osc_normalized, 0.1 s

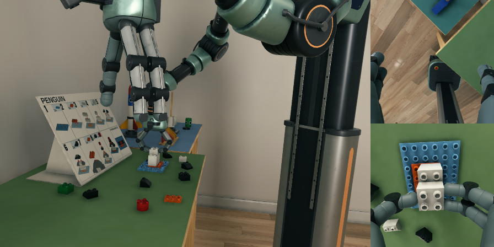R 217 -464 56, 0 0 -100, 78 -62 0, 29, tips 0 -25 128, 12 21 129, -12 21 129. L 594 189 314, 0 0 -100, 0 -100 0, 126, tips 0 75 145, 12 -74 147, -12 -74 147. Base. Camera 739 558 349, -53 -83 -15, -84 53 6

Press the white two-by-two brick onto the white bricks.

[-0.009, -0.008, 0.060, -0.004, -0.006, -0.010, 0.44, 0.000, -0.006, 0.001, 0.000, 0.007, 0.001, 0.000, 0.007, 0.001, 0.000, 0.000, 0.000, 0.000, 0.000, 0.000, -1.00, 0.000, 0.000, 0.000, 0.000, 0.000, 0.000, 0.000, 0.000, 0.000, 0.000, 0.000, 0.000]
